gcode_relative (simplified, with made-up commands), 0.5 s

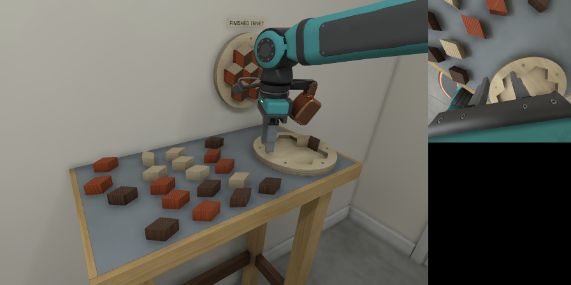R 452 152 69, 1 -1 -100, 96 -29 1, 45. Camera -51 461 342, 85 -28 -44, -30 -95 2

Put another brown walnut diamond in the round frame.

G91 G1 X-42.2 Y103.2 Z-0.8 A0.1 B0.3 C-0.8 S44.8
